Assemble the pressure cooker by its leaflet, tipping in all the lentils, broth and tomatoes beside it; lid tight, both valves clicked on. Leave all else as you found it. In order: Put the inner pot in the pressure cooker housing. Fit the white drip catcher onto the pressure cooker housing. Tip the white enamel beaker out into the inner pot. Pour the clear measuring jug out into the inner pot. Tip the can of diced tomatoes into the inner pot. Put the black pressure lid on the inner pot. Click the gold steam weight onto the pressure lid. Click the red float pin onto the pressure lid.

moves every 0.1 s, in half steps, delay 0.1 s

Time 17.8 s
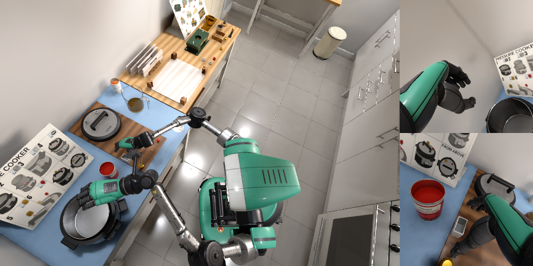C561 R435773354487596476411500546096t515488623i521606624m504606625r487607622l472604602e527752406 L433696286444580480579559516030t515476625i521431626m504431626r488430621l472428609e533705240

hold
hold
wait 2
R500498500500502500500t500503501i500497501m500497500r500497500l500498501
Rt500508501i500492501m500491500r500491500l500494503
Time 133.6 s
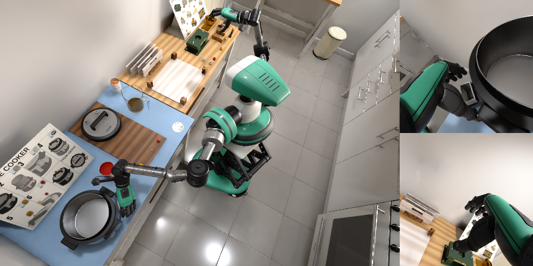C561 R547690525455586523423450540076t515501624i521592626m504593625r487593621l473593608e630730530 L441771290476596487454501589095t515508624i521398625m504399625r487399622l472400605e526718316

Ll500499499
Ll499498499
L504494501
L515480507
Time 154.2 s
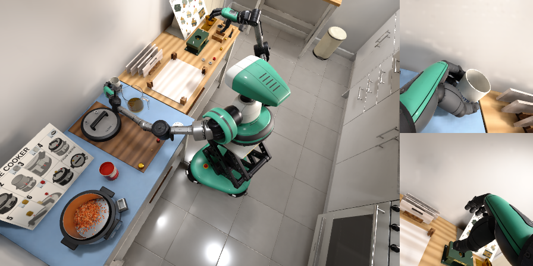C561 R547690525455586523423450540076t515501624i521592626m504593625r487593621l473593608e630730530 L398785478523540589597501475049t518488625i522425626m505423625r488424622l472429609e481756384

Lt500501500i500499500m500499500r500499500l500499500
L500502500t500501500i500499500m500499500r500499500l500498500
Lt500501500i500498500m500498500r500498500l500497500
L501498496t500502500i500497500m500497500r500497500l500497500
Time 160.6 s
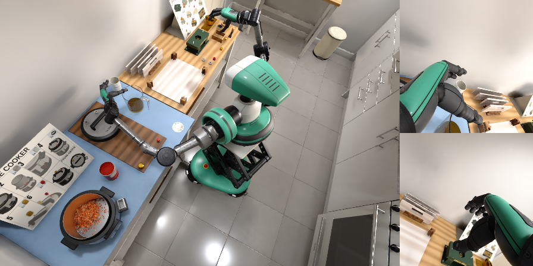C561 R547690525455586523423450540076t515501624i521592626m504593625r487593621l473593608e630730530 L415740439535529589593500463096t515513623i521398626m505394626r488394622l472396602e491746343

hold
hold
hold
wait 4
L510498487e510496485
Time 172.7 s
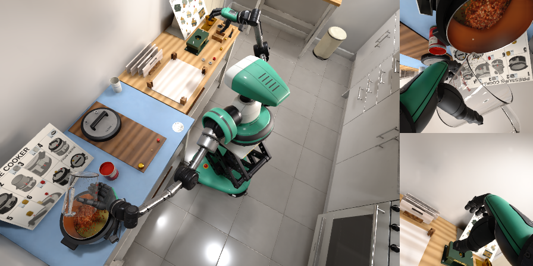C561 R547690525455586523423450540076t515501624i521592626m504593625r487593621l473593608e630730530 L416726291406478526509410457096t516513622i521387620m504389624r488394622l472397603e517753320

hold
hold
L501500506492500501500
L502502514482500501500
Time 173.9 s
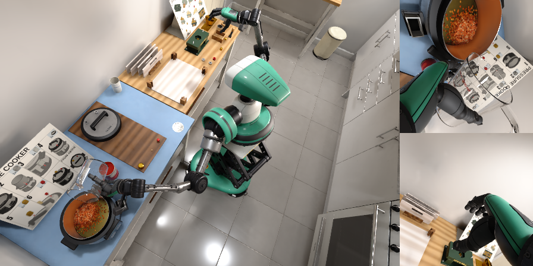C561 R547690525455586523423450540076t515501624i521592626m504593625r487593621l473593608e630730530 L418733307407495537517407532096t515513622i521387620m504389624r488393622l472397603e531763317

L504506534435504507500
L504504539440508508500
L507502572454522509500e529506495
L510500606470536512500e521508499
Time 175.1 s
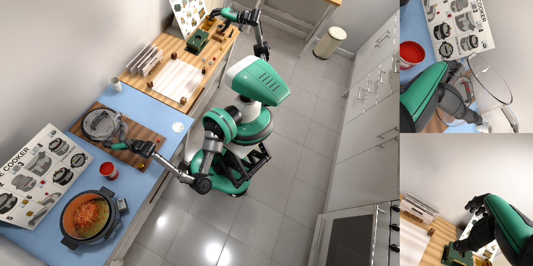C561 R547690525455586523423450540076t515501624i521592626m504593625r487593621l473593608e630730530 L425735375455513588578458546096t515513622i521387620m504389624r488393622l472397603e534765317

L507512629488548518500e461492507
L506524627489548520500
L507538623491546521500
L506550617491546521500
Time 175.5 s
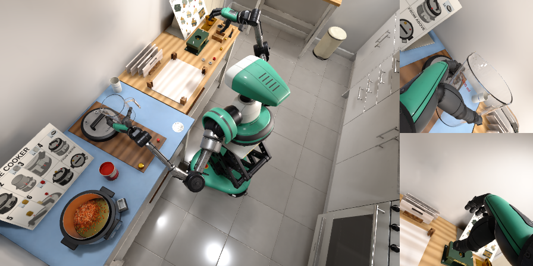C561 R547690525455586523423450540076t515501624i521592626m504593625r487593621l473593608e630730530 L429742407490517598596476514096t515513622i521387620m504389624r488393622l472397603e524763320

L505564612494546521500t496460501i500531506r501511502
L505572609497544520500
L503578605497542520500
L503580602497542520500
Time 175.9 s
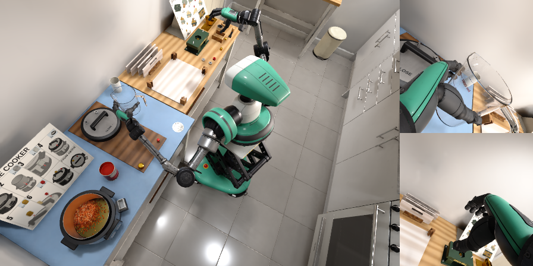C561 R547690525455586523423450540076t515501624i521592626m504593625r487593621l473593608e630730530 L432759430520521596598492481096t514513622i521387620m504389624r488393622l472397603e513763326

L500576592497538520500
L500570577498530516500
L501560547498518509500
L501550518499508504500t498460501
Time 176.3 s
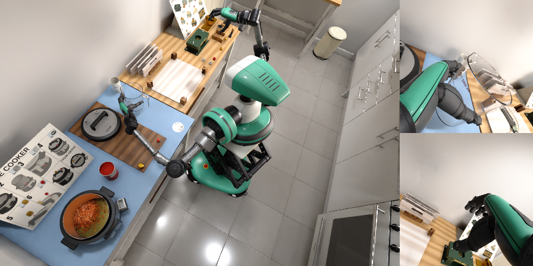C561 R547691525456586523423450540076t515501624i521592626m504593625r487593621l473593608e630730530 L433774444537525590592501462096t514513622i521387620m504389624r488393622l472397603e503769338

L499536502
L498524499e502504501
L498512499498498499500e500496497
Lt497460501
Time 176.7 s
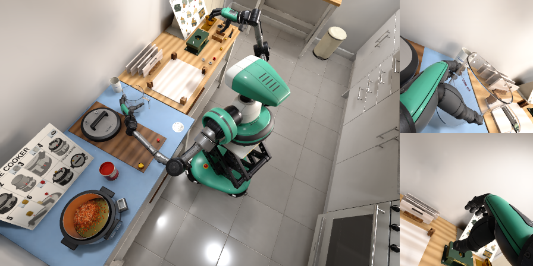C561 R547690525455586523423450540076t515501624i521592626m504593625r487593621l473593608e630730530 L433777444537525590592501462096t517513623i521387620m505389624r488394622l472397603e504771339

hold
hold
L502502501t496469503i499523506m500518502r500508502
L502500501t498490502i500508503m500506501r500503501
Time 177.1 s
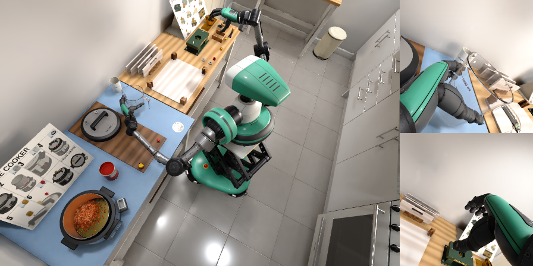C561 R547690525455586523423450540076t515501624i521592626m504593625r487593621l473593608e630730530 L433777444536526590593501462096t517513622i521386620m505389624r488393622l472397603e504771339

Lt500501500i500499500m500499500r500499500
L500500500t500501500i500499499m500499499r500499499l500498499
Lt500501500i500499499m500498499r500498499l500497498
L500498497i500498498m500498498r500497498l500497498
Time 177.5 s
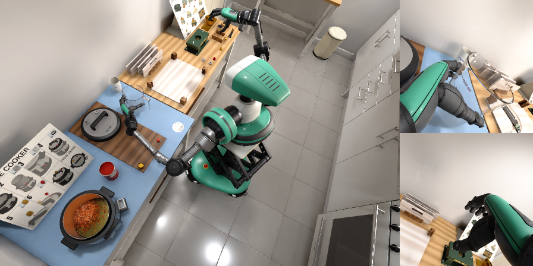C561 R547690525455586523423450540076t515501624i521592626m504593625r487593621l473593608e630730530 L433777444537526589592501462096t517517621i522384618m505386623r488391621l472395602e504771339

L496490486t500503499i500495496m500496497r500495497l500496497
L490482471t499511493i500489491m500492493r500492494l500490493
L484476456t499515490i499488490m499489491r500488492l499486489
L478472447t499512491
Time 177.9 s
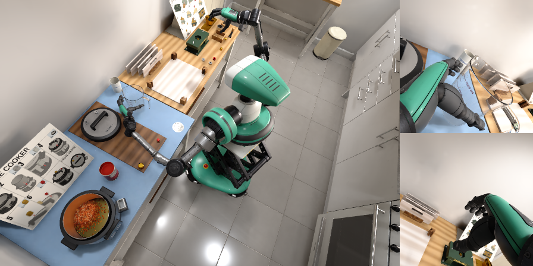C561 R547690525455586523423450540076t515501624i521592626m504593625r487593621l473593608e630730530 L431774439536526590593501462096t517526616i522374610m505379617r488383615l472387596e505770337

L478470444t498505495r499492494
L480470445t499501498l499496496
L483476453t499500500i500501501
L486480466i500502503m500501500
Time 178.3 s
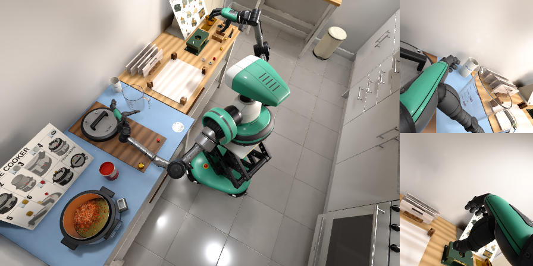C561 R547690525455586523423450540076t515501624i521592626m504593625r487593621l473593608e630730530 L426768426536526590593501462096t515532611i521371607m504374613r487375609l471379589e505769336

L492488481i500504504e498490496
Li500504504
hold
hold
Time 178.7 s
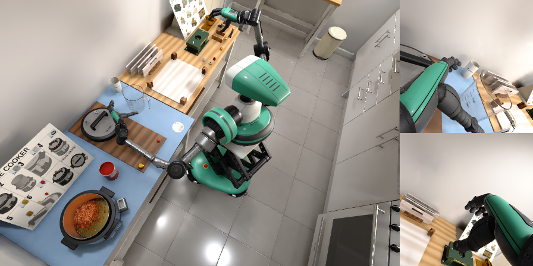C561 R547690525455586523423450540076t515501624i521592626m504593625r487593621l473593608e630730530 L425767425536526589593501462096t515532611i521375612m504375613r487375609l471379588e505767335

hold
hold
L500500500
hold
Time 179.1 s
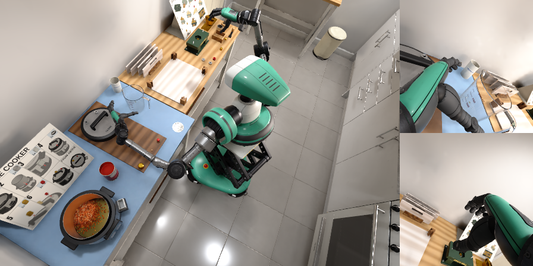C561 R547690525455586523423450540076t515501624i521592626m504593625r487593621l473593608e630730530 L425767425536526589593501462096t515532611i521375612m504375613r487375609l471379588e505767335

hold
L500484490500494500500t500497502i500504503m500503502r500502502l501503503
L503466480500484500500t500492505i500510507m500508506r500507506l501508507
L509448466500476500500t500488507i500514509m500512508r500511508l501511510
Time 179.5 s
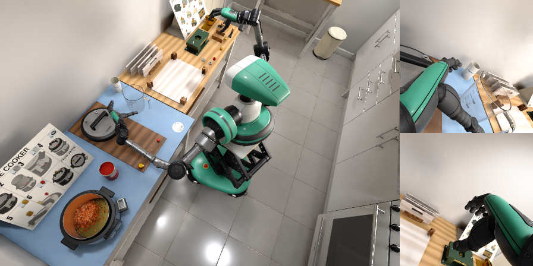C561 R547690525455586523423450540076t515501624i521592626m504593625r487593621l473593608e630730530 L425764423531526591595500467096t515529613i521379615m504378615r487377611l472383592e507767333

L510434452500468500500t500490506i500513508m500512508r500512508l500510508
L512426433500458500500i500507504m500511507r500512507l500509507
L513428416500452500500t500497502i500505503m500504503r500504503l500504503
L514438399500448500500t500496502m500504502r500504502l500503502
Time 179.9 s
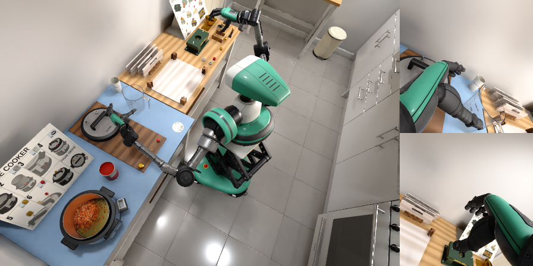C561 R547690525455586523423450540076t515501624i521592626m504593625r487593621l473593608e630730530 L426749409503526596600500497096t515518620i521391623m504392625r487391620l472394601e520765323

L515452389500448500500t500496502i500501500m500501500r500502501
L516472380500450500500t500492502i500508503m500505501
L515488376500450500500t501500500i500501500m500501500e582516484
L514498373500450500500t500497501i501500500e577518493
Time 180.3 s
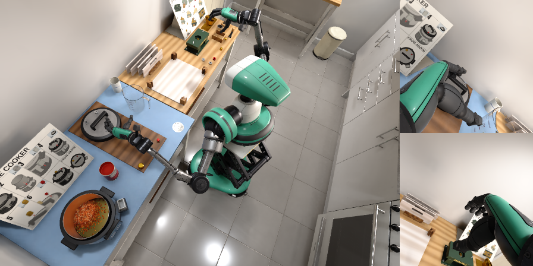C561 R547690525455586523423450540076t515501624i521592626m504593625r487593621l473593608e630730530 L428742383466527590594501535096t515512622i521398625m504395625r487393621l472395602e537766317

L514502373501452498500t500500501i501496499e568522501
L513510375501450498500t500499501
L511526381501448498500
L512542392500446500500
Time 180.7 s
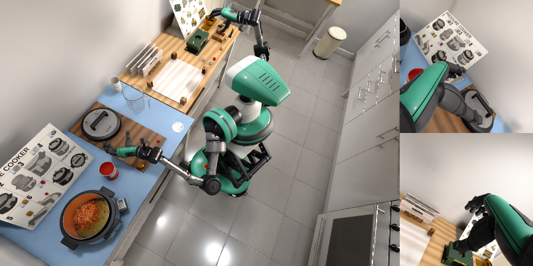C561 R547690525455586523423450540076t515501624i521592626m504593625r487593621l473593608e630730530 L430745353432527568571501571096t515512623i521395624m504394625r487393621l472395602e551773318

L511562403501446498500
L508582417501446498500
L505594433501448498500e518576568
L505594453501454498500e509570572
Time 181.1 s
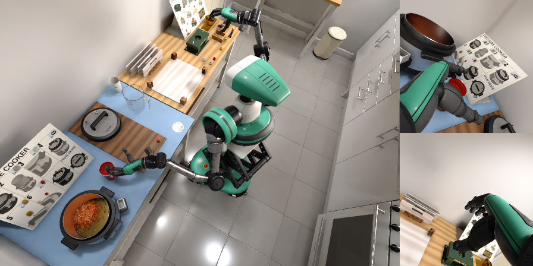C561 R547690525455586523423450540076t515501624i521592626m504593625r487593621l473593608e630730530 L431762335411526537539501592096t515512623i521395625m504394625r487393621l472395602e558787330

L502588466500462497500
L500570477500472497500
L500548487501482498500
L501526496501490498500
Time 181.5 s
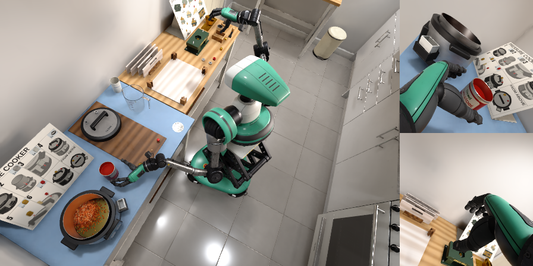C561 R547690525455586523423450540076t515501624i521592626m504593625r487593621l473593608e630730530 L431774330406527521521500598096t515512623i521395625m504394625r487393621l472395602e558797342

hold
L499502502500500500500
hold
hold
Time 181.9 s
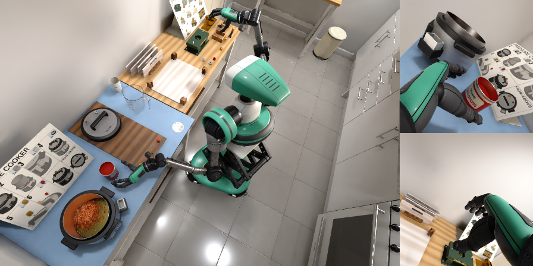C561 R547690525455586523423450540076t515501624i521592626m504593625r487593621l473593608e630730530 L431775330406527520521500598096t515512623i521395625m504394625r487393621l472395602e558798343

hold
hold
hold
hold
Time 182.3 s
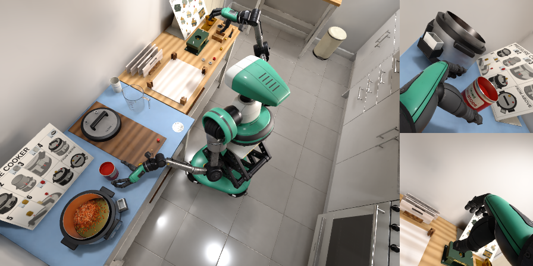C561 R547690525455586523423450540076t515501624i521592626m504593625r487593621l473593608e630730530 L431775330406527520521500598096t515512623i521395625m504394625r487393621l472395602e558798343

hold
hold
hold
hold
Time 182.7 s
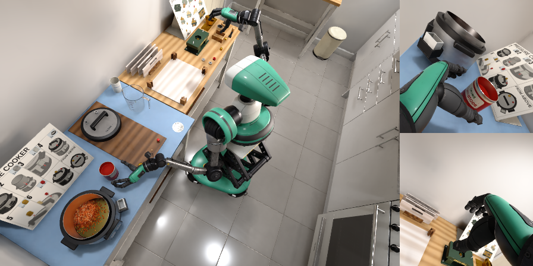C561 R547690525455586523423450540076t515501624i521592626m504593625r487593621l473593608e630730530 L431775330406527520521500598096t515512623i521395625m504394625r487393621l472395602e558798343

hold
hold
hold
hold
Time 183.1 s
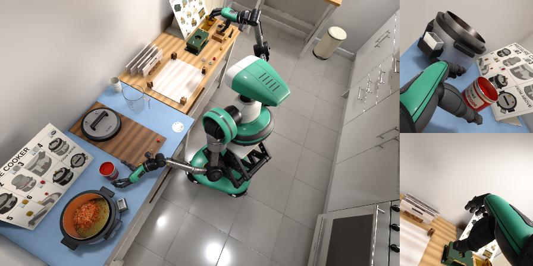C561 R547690525455586523423450540076t515501624i521592626m504593625r487593621l473593608e630730530 L431775330406527520521500598096t515512623i521395625m504394625r487393621l472395602e558798343

hold
hold
L485506503t500494501i500502500m500503500r500501500
L468512505t500490501i500505501m500506500r500505500l500502501
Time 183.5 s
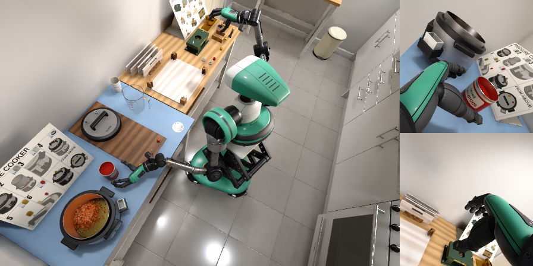C561 R547690525455586523423450540076t515501624i521592626m504593625r487593621l473593608e630730530 L428776330406527520521500598096t515509624i521398625m504396625r487394621l472395602e557798344

L457518506t500491501i500505500m500506500r500506500e465502503
L455520508t500493500m500506500r500505500e462502503
L460518509t500494500m500506500r500506500
L467516507t500494500i500496498m500506500r500506500
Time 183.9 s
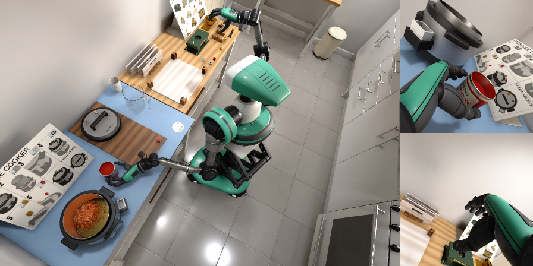C561 R547690525455586523423450540076t515501624i521592626m504593625r487593621l473593608e630730530 L420779332406527520521500598080t515499624i521405627m504403625r488400621l472397603e549799345

L481510505t500493500m500506500r500506500l500496498
Lt500493500m500506500r500506500
Lt500499500i500491497m500505500r500506500
Lm500505500r500506500
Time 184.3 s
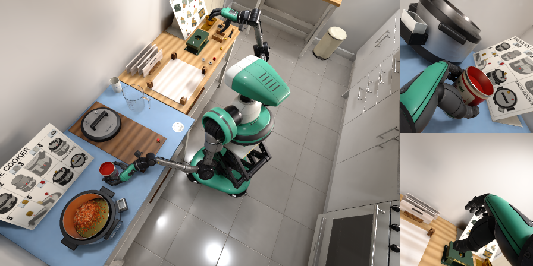C561 R547690525455586523423450540076t515501624i521592626m504593625r487593621l473593608e630730530 L418781333406527520521500598074t515495624i521404627m504410625r488409621l472394601e547800346

L500500497t500495500i500494498m500501500r500499500l500502501
Lt500485500i500501500m500502500
Lt500477499i500505501m500504500
Lt501477498i500506501m500507500l500499499
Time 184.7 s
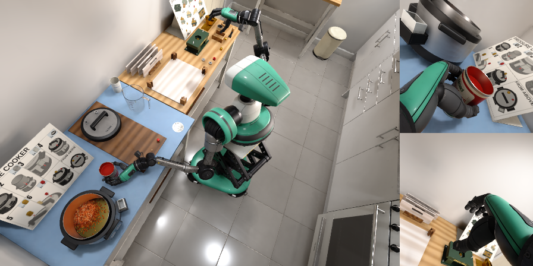C561 R547690525455586523423450540076t515501624i521592626m504593625r487593621l473593608e630730530 L418781332406527520521500598071t515492624i521404627m504409625r488408621l472396602e547800346

Lt501478498m500509500r500501500
Ll500498499
L500496500
L500478500
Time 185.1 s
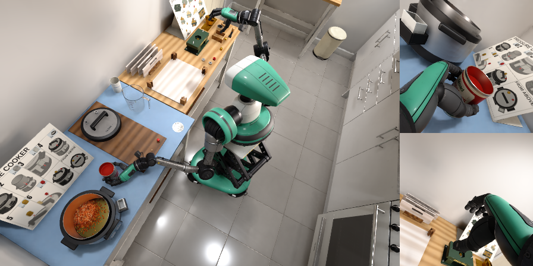C561 R547690525455586523423450540076t515501624i521592626m504593625r487593621l473593608e630730530 L418781332406528520521500598070t515492625i520405627m504409625r488409621l471393601e547800346

L501452498500498500500
L502416494496492499500m500509499l500501501e466482478
L506390487490484497500e446474472
L507372482485476493500e427464473
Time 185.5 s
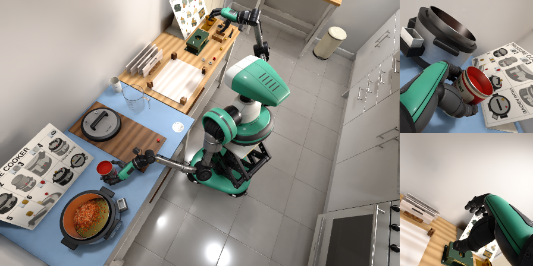C561 R547690525455586523423450540076t515501624i521592626m504593625r487593621l473593608e630730530 L418762330405530511513504599070t514492625i520405627m504409625r488409621l471394601e540796342

L507368478483472492500t503478498l501502501e414452473
L509366466482468491500e411440470
L513376449480466489500e417434469
L517392427482466488500t503478498l500499499e438434471
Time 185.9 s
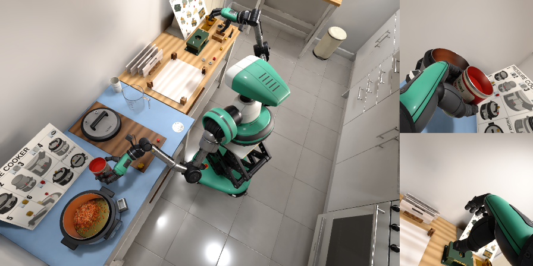C561 R547690525455586523423450540076t515501624i521592626m504593625r487593621l473593608e630730530 L420738322408536487493516598070t515492625i520405627m504410625r488409621l472396602e522784336

L522418405483464486500e459442475
L527448386483466486500t502477498i500505501m500508500l500498499e482460478
L529476377486468486500e497478482
L527494373486470486500e505484484
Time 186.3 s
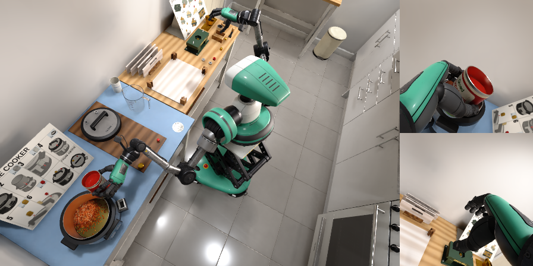C561 R547690525455586523423450540076t515501624i521592626m504593625r487593621l473593608e630730530 L426727294420543458469531590069t515492625i520406627m503409625r488409621l472394601e516775331

L527506376486470486500t501477497l500502501e508486486
L525518385488472486500e510490487
L523526401490474487500e509492489
L516528428492480491500t502477497m501509499r500501500l500499499
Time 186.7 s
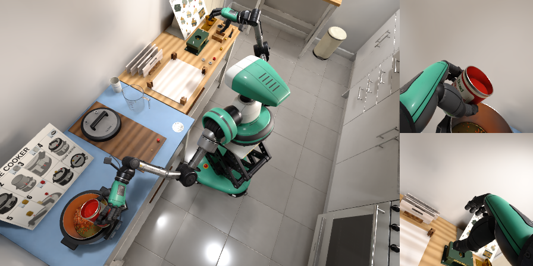C561 R547690525455586523423450540076t515501624i521592626m504593625r487593621l473593608e630730530 L430730272433546442457541581069t514492625i520405627m503409626r488409621l472396602e518773328

L511524455495486493500
L505514478
L502504494498498499500
hold
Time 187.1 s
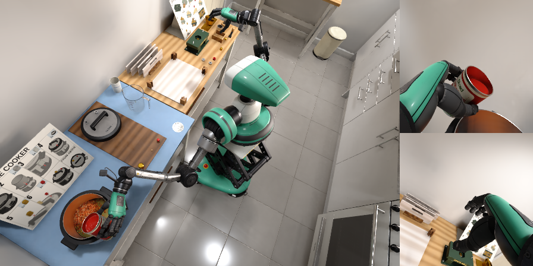C561 R547690525455586523423450540076t515501624i521592626m504593625r487593621l473593608e630730530 L432734265438547437454544577069t515492624i520405627m504409625r488409621l472395601e518772328

hold
hold
hold
hold
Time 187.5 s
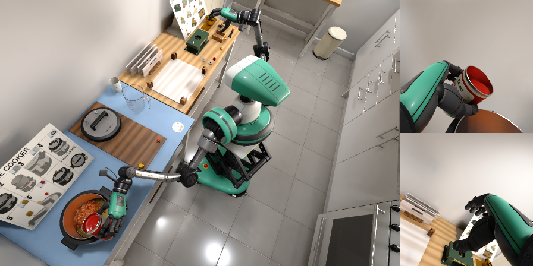C561 R547690525455586523423450540076t515501624i521592626m504593625r487593621l473593608e630730530 L432734265439547436454544577069t515492624i520405627m504409625r488409621l472395601e518772328

hold
hold
hold
hold
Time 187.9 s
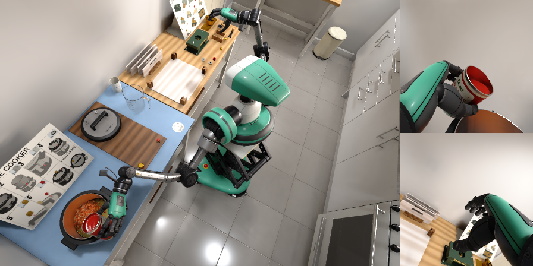C561 R547690525455586523423450540076t515501624i521592626m504593625r487593621l473593608e630730530 L432734265439547436454544577069t515492624i520405627m504409625r488409621l472395601e518772328

hold
L502500501495500493500
L502502504491500485500
L501506506487500477500
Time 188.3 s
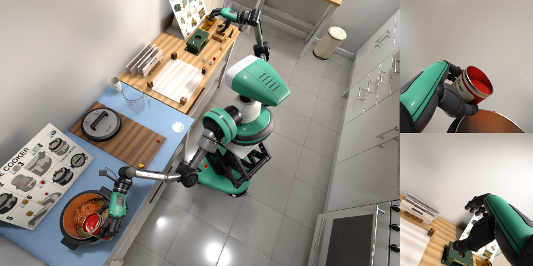C561 R547690525455586523423450540076t515501624i521592626m504593625r487593621l473593608e630730530 L432735265441548435456549576069t515492624i520405627m504409625r488409621l472395601e519772328

L499508507484500469500
L499510507482500462500e514490486
L498510509478500460500e517486482
L494508508478500460500e512484484
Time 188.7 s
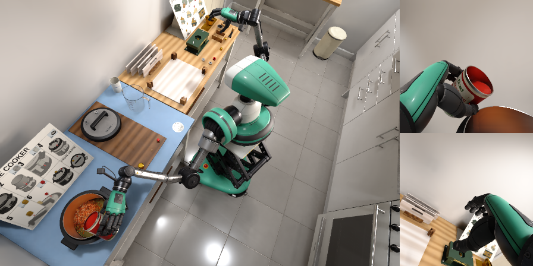C561 R547690525455586523423450540076t515501624i521592626m504593625r487593621l473593608e630730530 L432738267456552427474571566069t515492624i520405627m504409625r488409621l472395601e522771325

L492506507480500458500
L489502507480500458500
L488500508480500458500
L488496508480500458500
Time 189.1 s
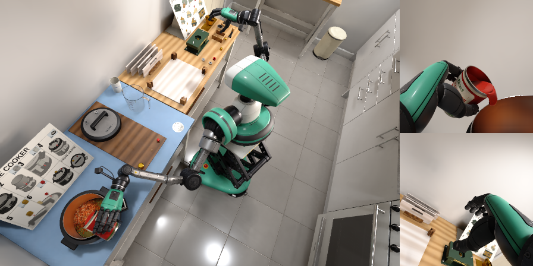C561 R547690525455586523423450540076t515501624i521592626m504593625r487593621l473593608e630730530 L430739268473551418498584554069t516492624i520405627m504409625r488409621l472395601e523767322

L485494509480500458500
L483494509478500460500e499474489
L481494511478502460500e499474489
L481492511481502459500e496476492
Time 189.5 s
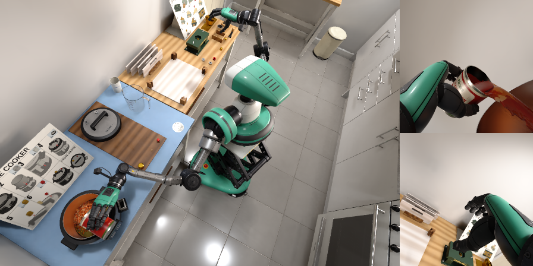C561 R547690525455586523423450540076t515501624i521592626m504593625r487593621l473593608e630730530 L427738269488543411526588539069t516492625i520405627m504409625r488409621l472395601e522762320

L480490512481500459500e492474494
L480488512480500458500
L478488511480500458500
L477484513480500458500
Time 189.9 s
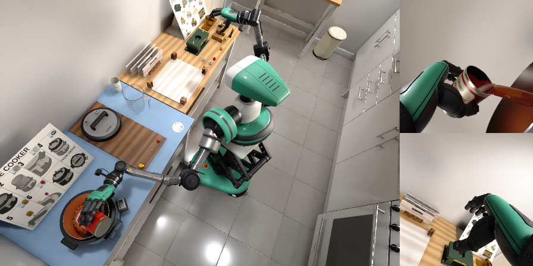C561 R547690525455586523423450540076t515501624i521592626m504593625r487593621l473593608e630730530 L423735271498533406549583528069t516492624i520405627m504409625r488409621l472395601e520757319

L477484513478500460500
L478484511482500462500
L483484509485502468500
L487486507487502474500
